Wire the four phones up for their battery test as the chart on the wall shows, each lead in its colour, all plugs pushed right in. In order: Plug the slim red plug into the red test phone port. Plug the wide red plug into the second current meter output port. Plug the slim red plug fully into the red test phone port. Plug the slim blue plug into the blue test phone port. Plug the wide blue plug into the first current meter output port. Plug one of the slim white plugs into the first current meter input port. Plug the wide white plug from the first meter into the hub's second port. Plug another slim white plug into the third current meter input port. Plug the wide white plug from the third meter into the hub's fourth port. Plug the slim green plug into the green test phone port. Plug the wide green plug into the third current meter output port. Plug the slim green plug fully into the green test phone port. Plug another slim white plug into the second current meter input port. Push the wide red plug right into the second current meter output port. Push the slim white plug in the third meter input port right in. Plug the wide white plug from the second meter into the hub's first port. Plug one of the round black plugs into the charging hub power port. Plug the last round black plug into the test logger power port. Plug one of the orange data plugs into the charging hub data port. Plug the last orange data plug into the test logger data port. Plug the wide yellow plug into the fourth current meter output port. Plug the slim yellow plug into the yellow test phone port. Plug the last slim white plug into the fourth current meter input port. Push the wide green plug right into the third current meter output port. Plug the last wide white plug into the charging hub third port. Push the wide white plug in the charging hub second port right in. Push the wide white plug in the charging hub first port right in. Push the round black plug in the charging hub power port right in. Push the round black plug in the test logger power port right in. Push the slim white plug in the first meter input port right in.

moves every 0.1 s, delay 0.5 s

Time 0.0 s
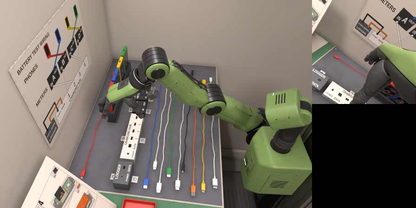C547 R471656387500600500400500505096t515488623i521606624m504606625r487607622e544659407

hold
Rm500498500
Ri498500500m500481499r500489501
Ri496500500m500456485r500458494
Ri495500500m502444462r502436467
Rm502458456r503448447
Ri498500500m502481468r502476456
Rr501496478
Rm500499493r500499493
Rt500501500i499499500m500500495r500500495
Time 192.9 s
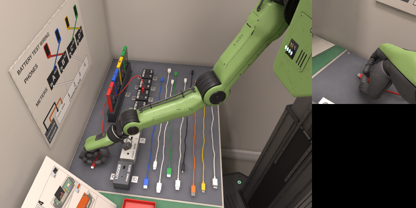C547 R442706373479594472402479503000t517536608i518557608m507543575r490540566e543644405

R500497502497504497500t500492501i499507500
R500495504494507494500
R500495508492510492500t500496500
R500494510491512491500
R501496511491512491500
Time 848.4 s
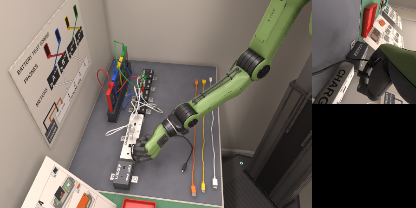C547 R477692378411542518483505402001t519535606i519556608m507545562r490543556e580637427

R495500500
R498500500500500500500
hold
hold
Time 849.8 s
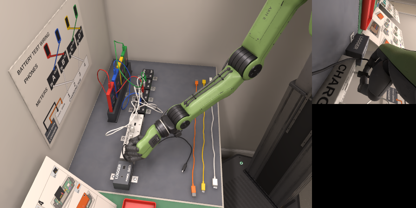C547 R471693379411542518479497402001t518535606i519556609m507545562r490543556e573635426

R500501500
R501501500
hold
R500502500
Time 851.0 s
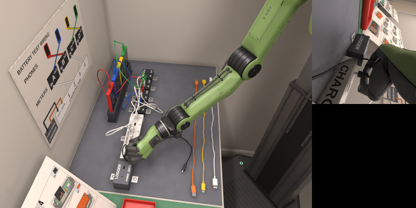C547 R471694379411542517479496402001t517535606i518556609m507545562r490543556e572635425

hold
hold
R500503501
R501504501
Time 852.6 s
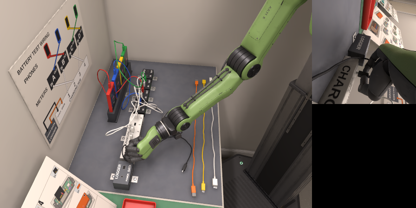C547 R471695380411541517479495402001t517535606i518557609m507545562r490543556e571634425

R502508502
hold
hold
hold
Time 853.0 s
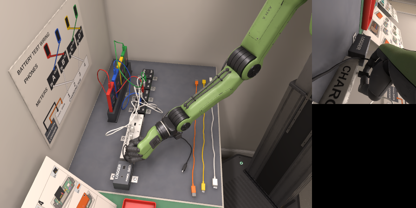C547 R471695380410541517479495402001t517535606i518557609m507545562r490543556e571634425

R502507502
R503508502
hold
R503508503
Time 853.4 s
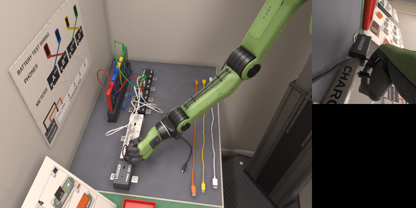C547 R471696380410541517479495402000t516536606i518557609m507545562r490543556e571634425

R503509503
R502509503
R503510503
hold
R503510503
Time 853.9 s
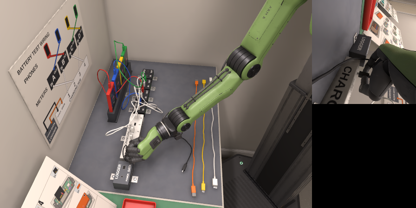C547 R471696380410541517479495402000t515536606i518557609m507545562r490543556e571634425

R503509503
R503509503
hold
hold
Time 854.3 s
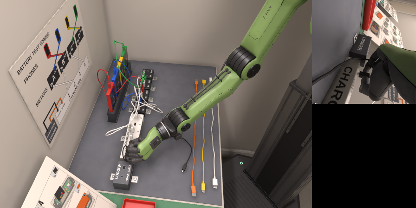C547 R471696380410541517479495402000t515536606i518557609m507545562r490543556e570634425

R502507503
hold
hold
hold
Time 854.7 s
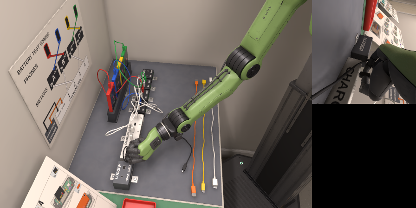C547 R471697380410541517479495402000t515536606i518557609m507545562r490543556e570634424

R502507503
R502507504501500499500
hold
R502508504
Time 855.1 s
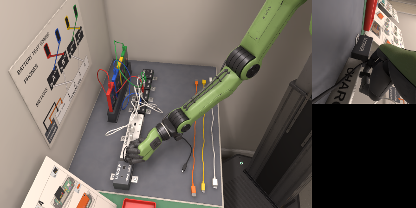C547 R471697380411541517479495402000t515536606i518557609m507545562r490543556e570634424

hold
hold
R502509504
hold
hold
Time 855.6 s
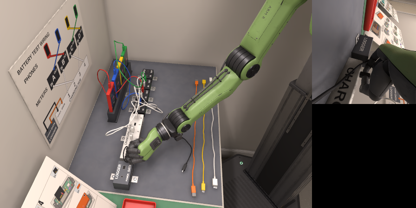C547 R471697380410541517479494402000t515536606i518557609m507545562r490543556e570634424

R501505502501500499500i505479485m500500501
R500502500500500500500t505515491i504484489m500499503r500499502
R500502500t503505497i501495495m500498507r500499505
R501501500t503497500i500504498m499500508r501497507
R503501499t503496501i499505499m499500509r500498507
R506501498t503496501i500505500r500499505
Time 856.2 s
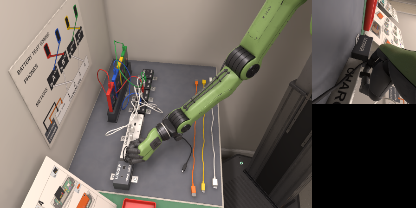C547 R471697380410541517479494402000t515536606i518557609m507545562r490543556e569634424

R508498497500499500500i499504500r500500503
R509496498t500499500i500503500m500500501r500500502
R511492498t499500500
R511489498t499501500i500499500
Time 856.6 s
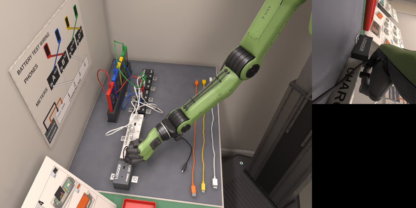C547 R471697380410541517479494402000t515535606i518558608m507543568r490541560e570634424

R508491499
Ri500498500
hold
hold
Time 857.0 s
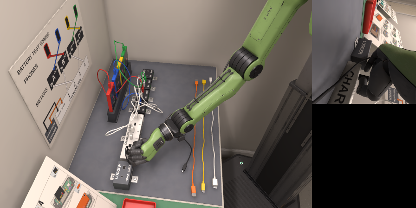C547 R474697379410542516479494402007t518532607i518563608m506544574r490540566e574635425

hold
R508498498496501498500t500495500i499504500
R516496496491503495500
R515495497486505489500
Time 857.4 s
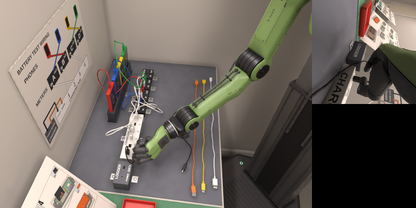C547 R478694378410541516480494402006t517532607i518563608m506544574r490540566e579637427

R508494498482508484500i500501500
R504495499480509482500
R504497500480510482500
R507498501481511482500
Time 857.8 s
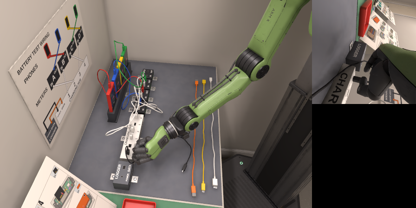C547 R479693378411543515479492402006t517532607i518563608m506544574r490540566e580637427

R511499501481511482500
R517501501481512482500
R521503501481512482500
R527505501481512482500
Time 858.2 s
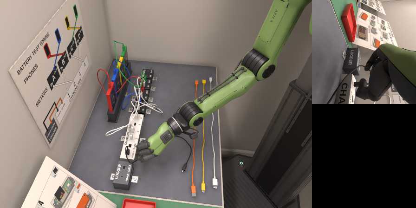C547 R484692377423563511466474410012t517528607i517566608m506544574r490540566e585638429

R531506502482513483500
R530506502482513483500
R527504501482514483500
R522503500482515483500
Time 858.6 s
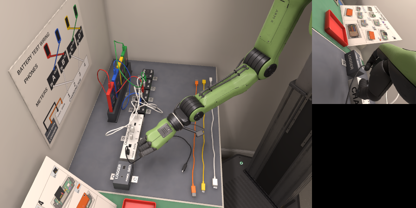C547 R489692377444583501444463426012t517528607i517566608m506544574r490540566e588639431

R518502499483515483500
R516503497483515483500
R517504496483516483500
R521507496483516483500
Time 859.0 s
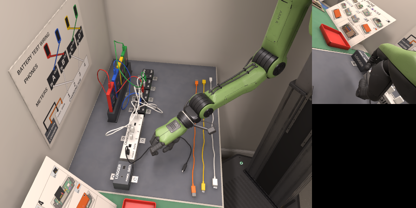C547 R502695377466593485422463450012t517528607i517566608m506544574r490540566e597640434

R523511496485515484500
R520514496490511487500
R515515497494507490500
R508509498
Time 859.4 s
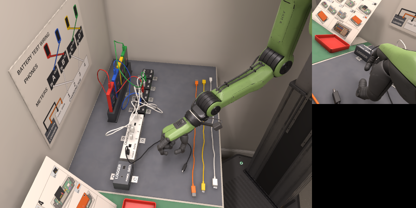C547 R511696376484592465406475477012t517528607i517566608m506544574r490540566e603640435

R503503499
hold
hold
hold
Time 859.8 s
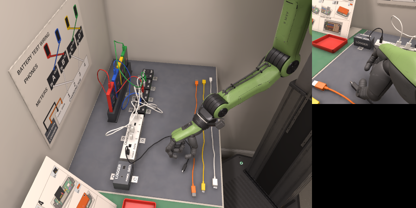C547 R521700373496586449400496501012t517528607i517566608m506544574r490540566e608639435

R500502498
R500504497
R500504496
R500504496500500500500
R501504496
